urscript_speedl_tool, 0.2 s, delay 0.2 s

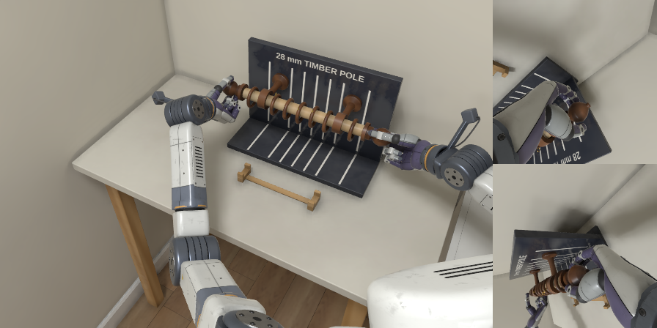R 286 685 769, -87 0 49, 35 70 62, 30, tips 14 24 124, 24 69 125, 6 69 125, -10 43 56, -22 42 51. L -54 686 958, 50 -16 85, -8 -99 -14, 44, tips 14 -18 125, 24 -77 126, 6 -76 125, -10 -42 58, -22 -41 53. Base. Camera 866, -1 71 70, 100 2 0

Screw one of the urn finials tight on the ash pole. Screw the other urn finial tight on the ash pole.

speedl(in_tool([-0.002, 0.000, 0.002, -0.01, -0.04, -0.06]), a=5) # right
rq_move(171) # right
set_thumb([0.000, 0.000, 0.000]) # right
set_index([0.000, 0.000, 0.000]) # right
set_middle([0.000, 0.000, 0.000]) # right
set_ring([0.000, -0.012, 0.021]) # right
set_little([0.007, -0.009, 0.013]) # right
speedl(in_tool([0.001, -0.003, -0.003, 0.03, 0.03, 0.01]), a=5) # left
rq_move(139) # left
set_thumb([0.000, 0.000, 0.000]) # left
set_index([0.000, 0.000, 0.000]) # left
set_middle([0.000, 0.000, 0.000]) # left
set_ring([0.000, 0.001, 0.006]) # left
set_little([-0.003, 0.000, 0.007]) # left
set_base([0.000, 0.000, 0.00])
